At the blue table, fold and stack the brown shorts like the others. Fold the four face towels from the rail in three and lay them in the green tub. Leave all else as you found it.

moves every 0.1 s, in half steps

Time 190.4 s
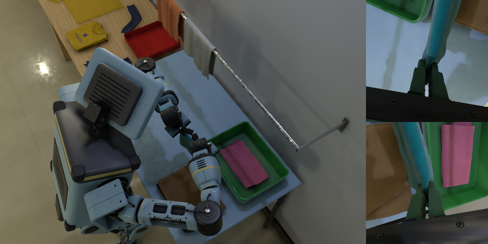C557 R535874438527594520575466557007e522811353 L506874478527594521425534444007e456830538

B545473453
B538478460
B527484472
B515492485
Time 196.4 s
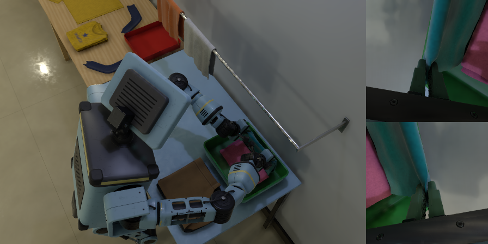C557 R609899454562569537560428535007e536837372 L584899497562569536440572466007e492840524

R470518484497500505500 L472518483497498505500
R470520482496500507500 L470520482494498508500
R465522481495500510500 L465522481493500510500
R465524479493500512500 L463524480493500512500
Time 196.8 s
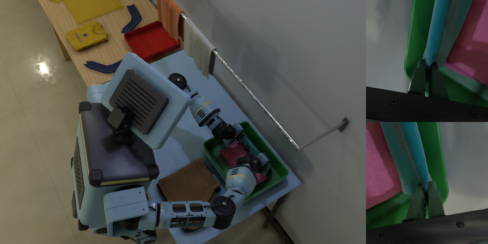C557 R602903451559573535563432537007e536837367 L578903493558574534437568462007e491842525

R465524479493500512500e502492487 L463524480493500512500
R470524482493500512500 L470524482493500512500
R477524486493500512500 L477526486493500512500
R478528488493500512500 L478528488493500512500e501504498
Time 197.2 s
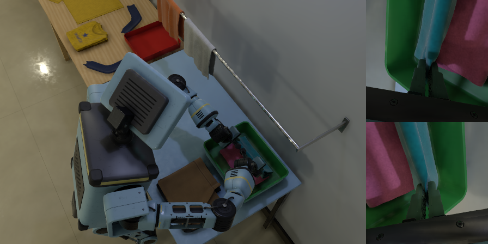C557 R595909446551581530570441541007e537837365 L570910489551581530430559459007e490845525

R478526488493500512500 L478526488493500512500
R478526488491500513500 L480524487493500512500
R480526487491500513500 L478526488493500512500
R478530488491500513500 L478528488491500513500
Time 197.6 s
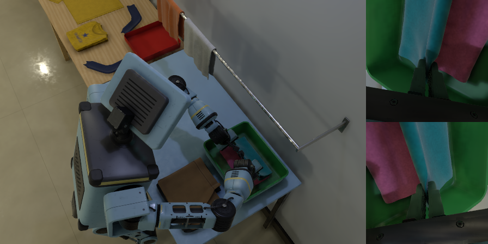C557 R591915444543587525575450544007e536838365 L566915486543587525425550456007e490846525

R475530486493500512500 L475530486491500513500
R475532486493500512500 L475532486493500512500
R477530486493500512500 L477530486493500512500
R485518492 L485518490
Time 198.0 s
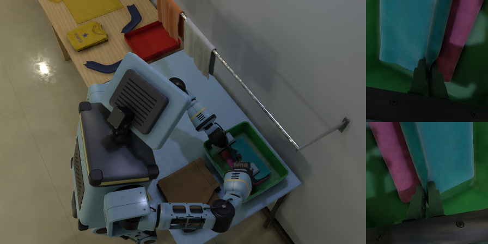C557 R586922441535591521578459546007e536841365 L561922483535591521421541454007e489849524

R495506497499500502500
hold
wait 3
R498498501 L501500502
R499498502 L499500502
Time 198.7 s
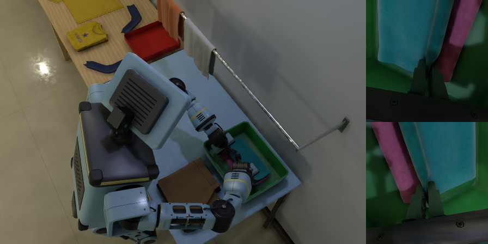C557 R585922441535591521579459546007e536841365 L561922483535591521421541454007e489850524

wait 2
L500500500
hold
R493500496496500507500 L493500496496500507500
R480498487489500518500 L480498489489500520500
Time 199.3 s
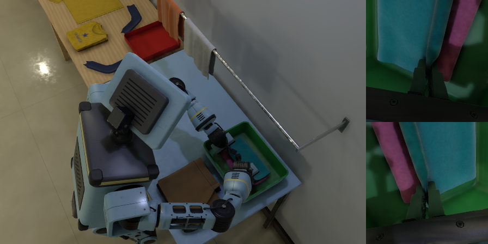C557 R585922441533592520579461547007e536841366 L560922483534592519421539453007e489850524

R480494487489500520520 L480494489489500520519
R492492494493500512500 L492492494493500512500
R500494500496500507500 L500496500
L502498501499500502500
